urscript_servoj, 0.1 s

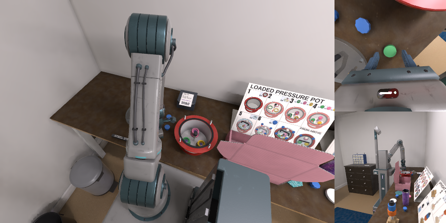R joints 77 31 6 144 -31 5 -79, 161 -296 45, 2 0 -100, -62 78 -1, 65. Torso joints 538. Base. Head -68 50. Camera -47 56 767, 24 -58 -78, -93 -37 -1
servoj([1.3414, 0.5356, 0.1102, 2.5149, -0.5365, 0.0842, -1.3828])
rq_move(105)
set_torso([0.538])
set_base([0.000, 0.000, 0.0000])
set_head([-1.1866, 0.8732])

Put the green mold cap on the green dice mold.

servoj([1.2747, 0.5953, 0.0430, 2.5050, -0.5422, 0.0232, -1.3678])
set_base([0.000, 0.000, 0.0002])
set_head([-1.1838, 0.8733])
